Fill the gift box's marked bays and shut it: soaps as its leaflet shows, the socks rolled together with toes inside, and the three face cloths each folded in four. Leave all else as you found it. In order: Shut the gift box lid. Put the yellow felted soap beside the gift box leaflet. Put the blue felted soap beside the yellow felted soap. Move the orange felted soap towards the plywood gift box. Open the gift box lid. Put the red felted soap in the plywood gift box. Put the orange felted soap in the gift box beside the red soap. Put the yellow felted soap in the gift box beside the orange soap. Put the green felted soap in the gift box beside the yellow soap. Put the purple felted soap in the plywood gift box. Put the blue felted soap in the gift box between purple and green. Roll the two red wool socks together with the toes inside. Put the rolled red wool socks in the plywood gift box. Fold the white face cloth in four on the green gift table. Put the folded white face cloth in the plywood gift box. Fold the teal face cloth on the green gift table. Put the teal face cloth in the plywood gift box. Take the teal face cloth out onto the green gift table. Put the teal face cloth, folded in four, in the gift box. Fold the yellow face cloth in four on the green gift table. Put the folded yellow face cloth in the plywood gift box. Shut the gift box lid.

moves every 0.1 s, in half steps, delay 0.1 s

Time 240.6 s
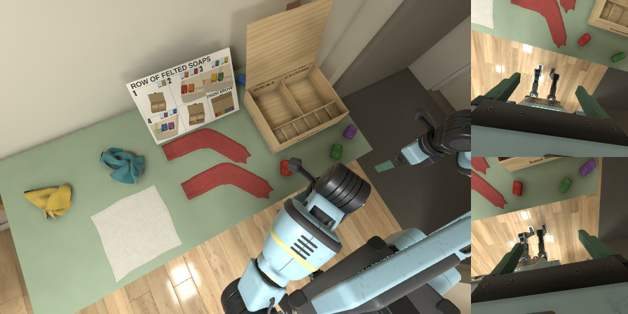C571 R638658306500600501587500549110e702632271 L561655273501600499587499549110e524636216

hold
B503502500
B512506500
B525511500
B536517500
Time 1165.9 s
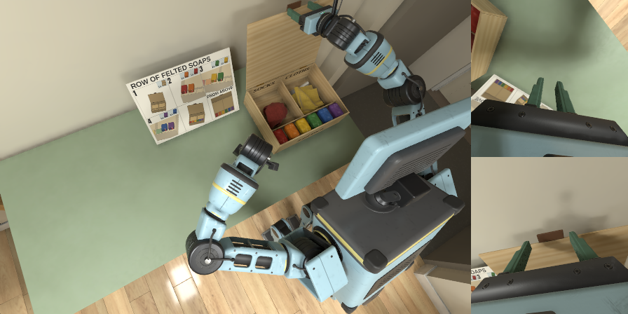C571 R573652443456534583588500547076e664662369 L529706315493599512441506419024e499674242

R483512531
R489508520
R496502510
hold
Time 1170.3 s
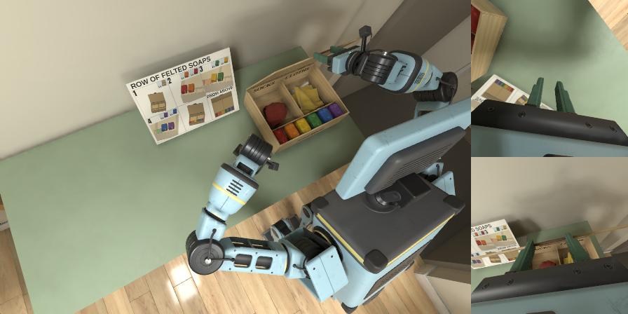C571 R595659402462557573589501546060e687655370 L529706315493599512441506419024e499674242

R520524455493498494500
R520526455493498494500
R518530455493498494500
R519530457493498494500
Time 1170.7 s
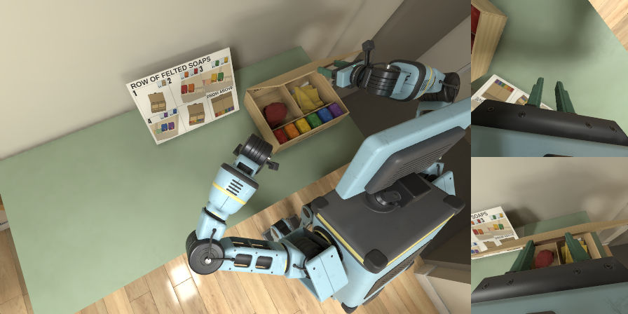C571 R601665391464562569589501546060e691656371 L529706315493599512441506419024e499674242

R517532458493498494500e511500500
R516534461493498494500e511500500
R516536461493498494500e507504501
R516538461491500495500e508506503
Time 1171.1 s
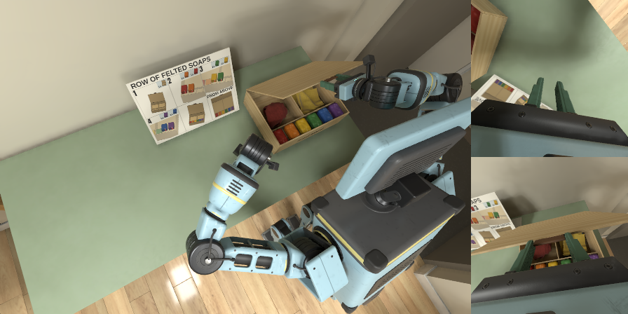C571 R605673383465567566589500546060e694657371 L529706315493599512441506419024e499674242

R515538463491500495500
R513540464493498494500
R512542467494498496500
R512542467492500497500
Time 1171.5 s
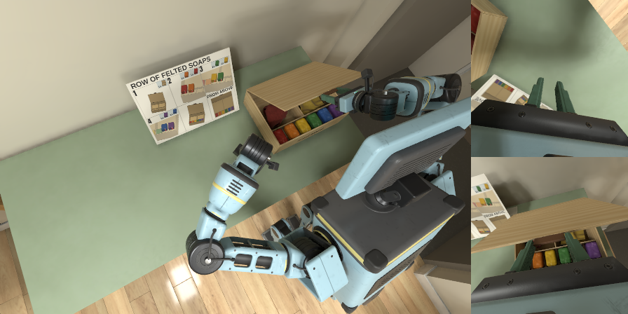C571 R609682375467571562589500546060e696659372 L529706315493599512441506419024e499674242

R511544469492500497500
R509546470494498496500
R508546473494498496500
R509548475492500497500e497510503
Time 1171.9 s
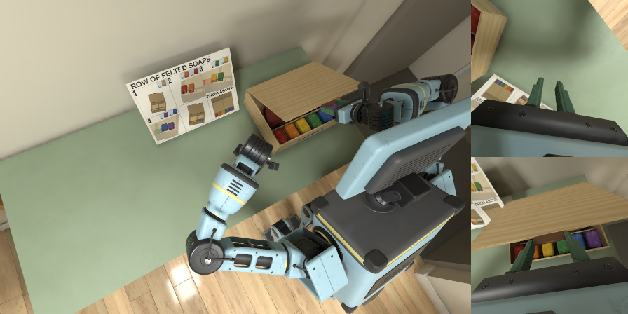C571 R612691370469574559589500547060e696662373 L529706315493599512441506419024e499674242

R507550475491500495500
R506550478492500497500
R505550481494498496500
R506550482494498496500
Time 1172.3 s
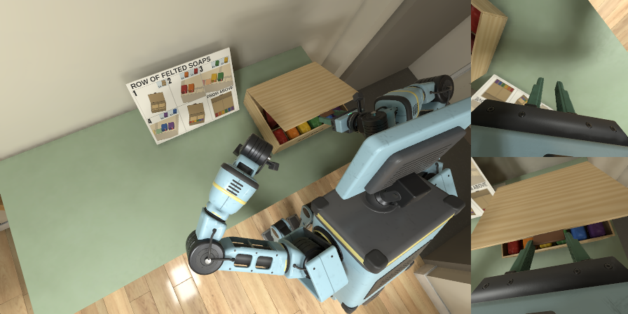C571 R615702364471578555589501546060e696666375 L529706315493599512441506419024e499674242

R504552483493500494500
R503554486493500494500
R501554487491500495500e492522508
R502552488492498497500e496522506
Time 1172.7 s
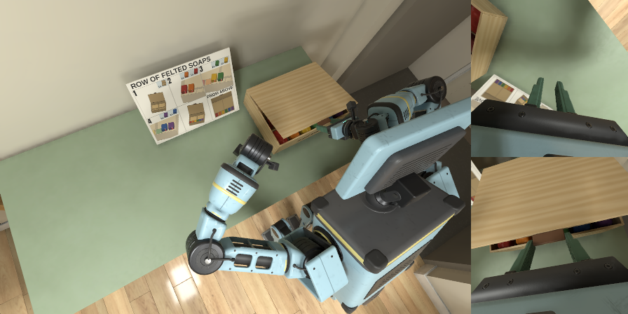C571 R617715361473582550589500546060e695671377 L529706315493599512441506419024e499674242

R501550491494498496500e491520504
R500544494496500495500e490522506
R498536494495500498500e493522505
R497530497495500498500
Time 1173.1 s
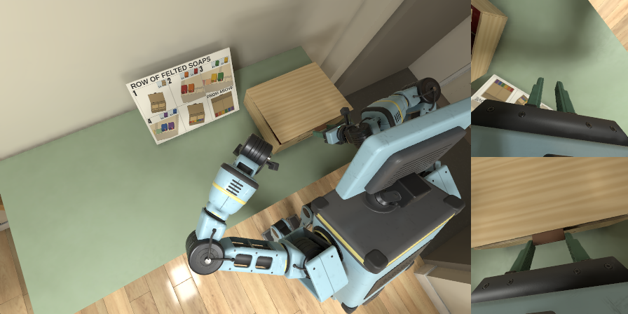C571 R618725359475585547589500546060e694676378 L529706315493599512441506419024e499674242

R497524497
R497516497499500498500
R497510497
hold
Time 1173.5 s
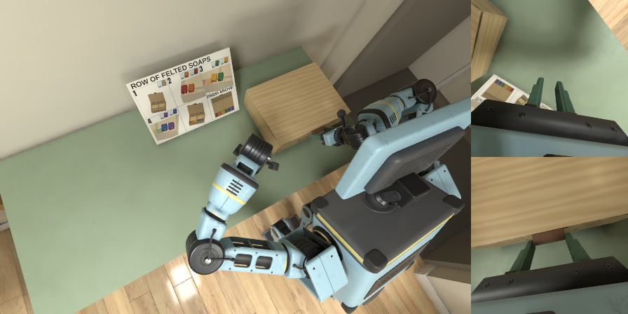C571 R618730359476586545589500546060e694680379 L529706315493599512441506419024e499674242

hold
hold
R496502500
R496508500
hold
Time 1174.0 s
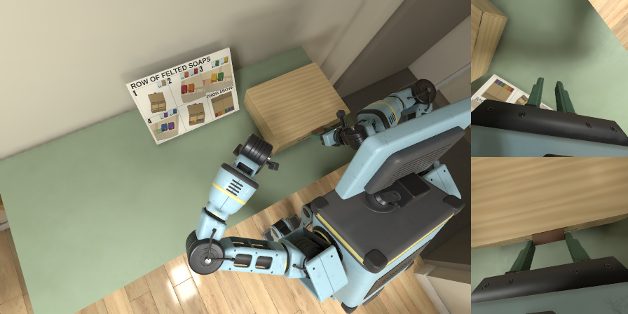C571 R618731359476586545589500546060e693680379 L529706315493599512441506419024e499674242

hold
R496500500499500498524
hold
hold
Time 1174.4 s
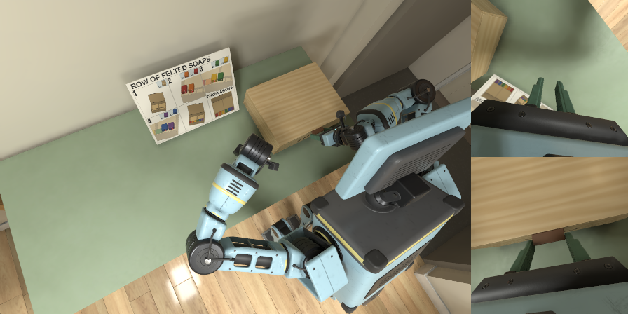C571 R618732359477586545589500546068e693681379 L529706315493599512441506419024e499674242

R498500501
hold
hold
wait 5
R506484493496500500500
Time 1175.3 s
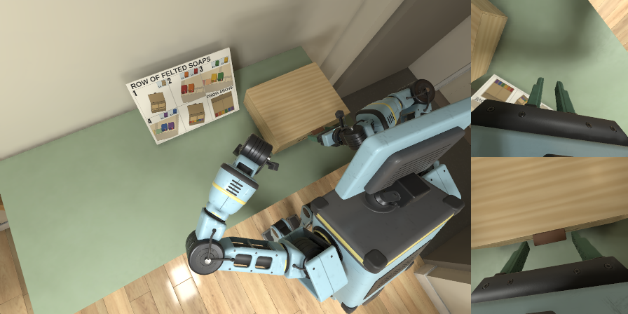C571 R617732359477586545589500546084e693681379 L529706315493599512441506419024e499674242

R512466488492500497500
R518450490491500495500
R520440496486500493500
R525438503485500491500e533468491
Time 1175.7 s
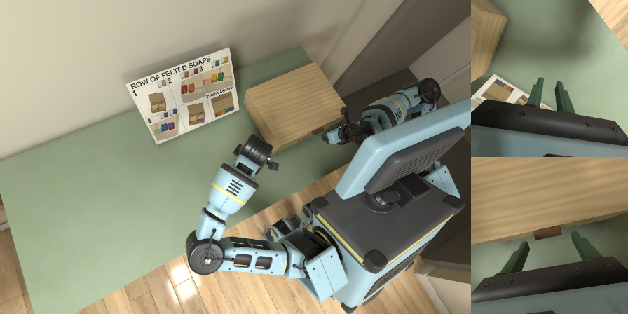C571 R620723357479589539589500547084e695677378 L529706315493599512441506419024e499674242

R530440509485500491500e539472490
R532442515486500493500e541480489
R534444518487500495500
R535444520489500494500
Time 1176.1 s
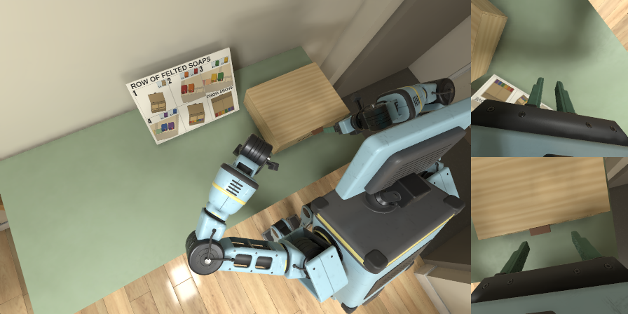C571 R627710359484594529588500547084e703671376 L529707315493599512441506419024e499674242

R533448523491500493500
R527460519491500495500
R519474514494500496500
R510488509
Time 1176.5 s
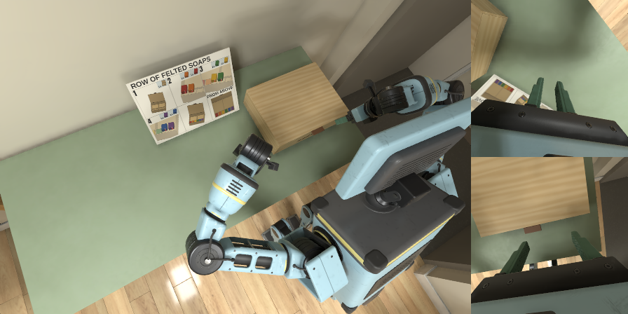C571 R633700363487597522588501547084e710670374 L529706315493599512441506419024e499674242

hold
hold
hold
hold
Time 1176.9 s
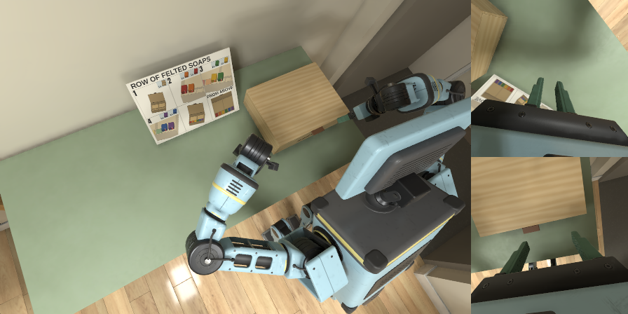C571 R635699364488597521588500547084e711669373 L529706315493599512441506419024e499674242

hold
hold
hold
hold
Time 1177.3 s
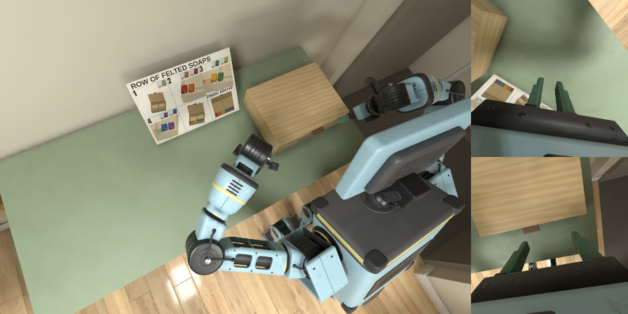C571 R635699364488597521588500547084e711669373 L529706315493599512441506419024e499674242

hold
hold
hold
hold
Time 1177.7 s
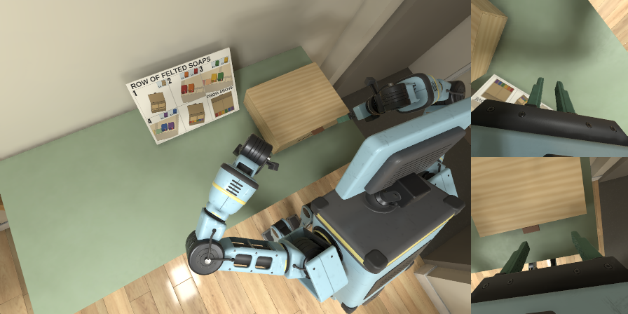C571 R635699364488597521588500547084e711669373 L529706315493599512441506419024e499674242

done
